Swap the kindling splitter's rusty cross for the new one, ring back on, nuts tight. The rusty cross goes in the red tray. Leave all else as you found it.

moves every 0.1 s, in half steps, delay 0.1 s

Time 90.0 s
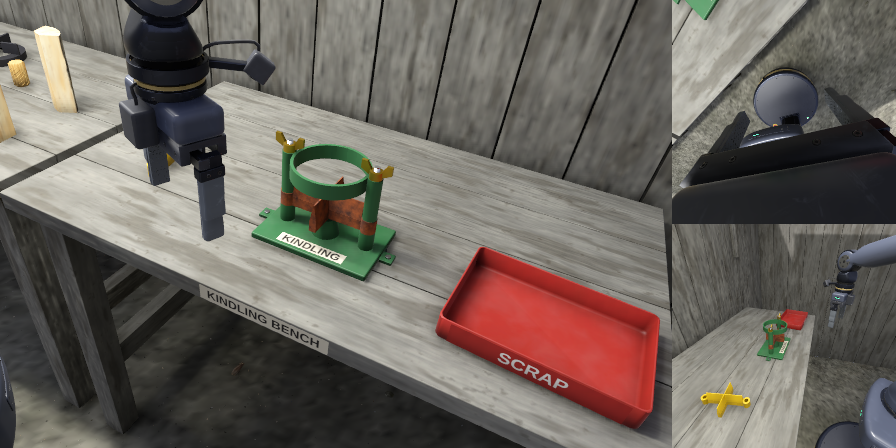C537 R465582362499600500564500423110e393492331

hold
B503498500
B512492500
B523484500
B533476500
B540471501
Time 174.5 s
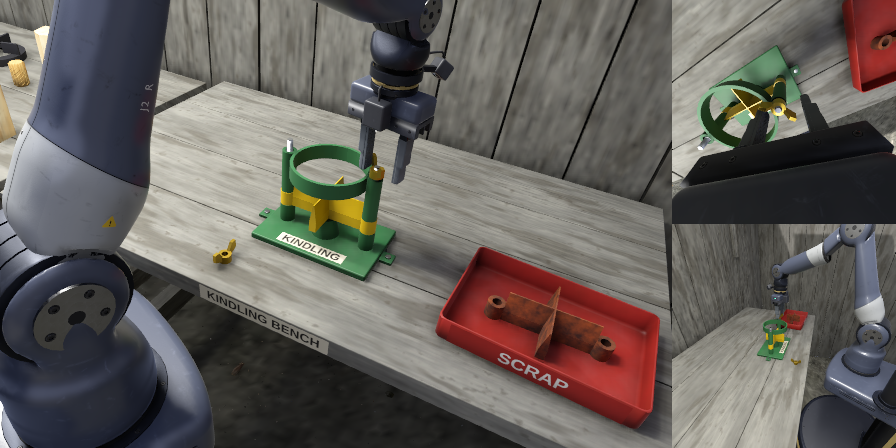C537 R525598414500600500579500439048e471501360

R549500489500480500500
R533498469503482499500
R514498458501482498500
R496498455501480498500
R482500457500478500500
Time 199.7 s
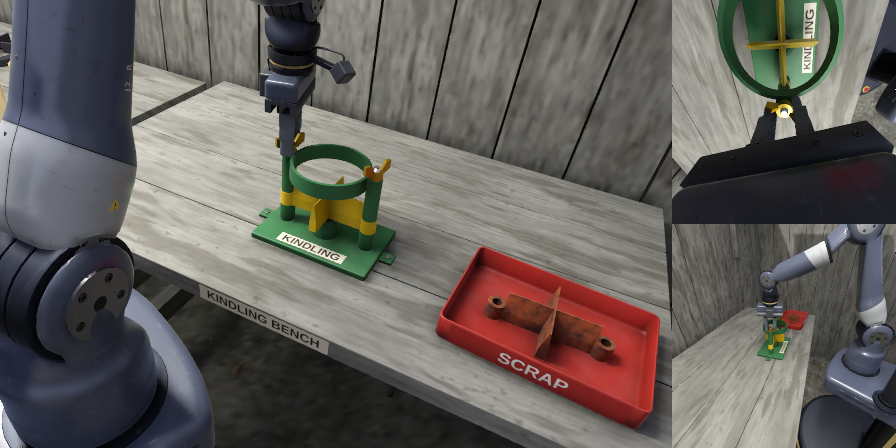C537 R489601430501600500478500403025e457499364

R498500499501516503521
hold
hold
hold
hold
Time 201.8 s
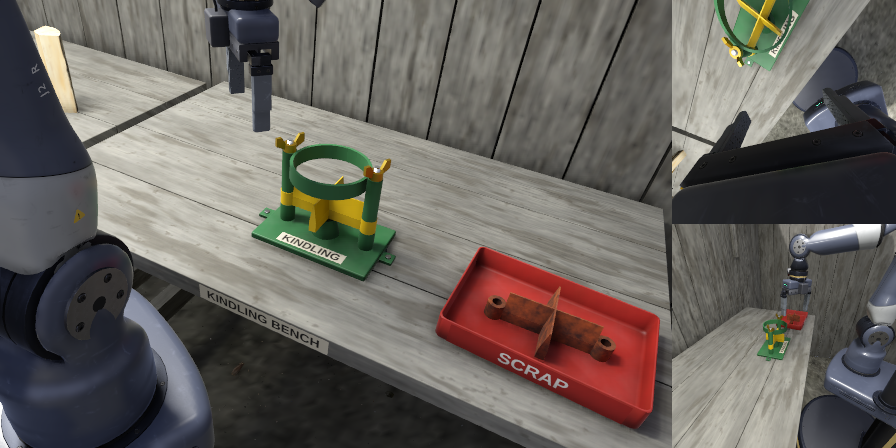C537 R476573406500600501539501408109e441492331

R501500498
hold
hold
hold
hold
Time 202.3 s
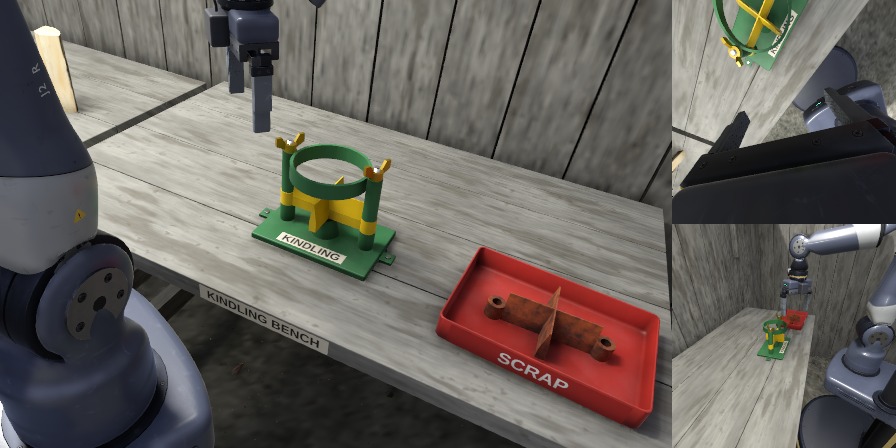C537 R476573406500600500539500408109e441492331

hold
hold
hold
hold
hold
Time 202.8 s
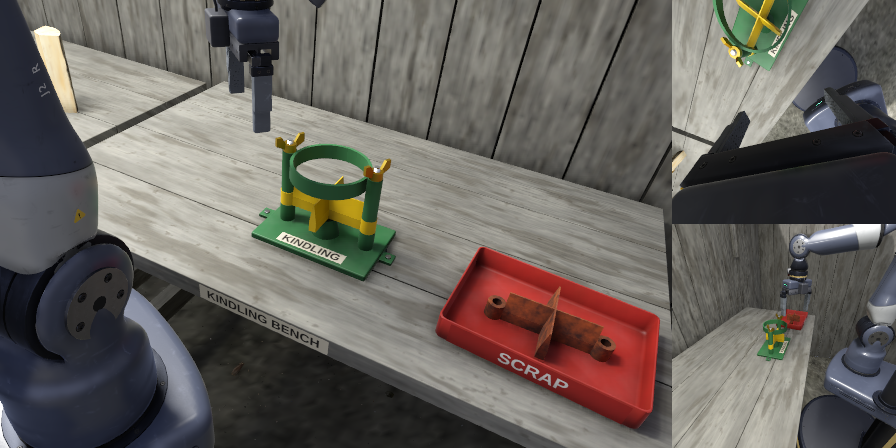C537 R476573406500600500539500408109e441492331

done
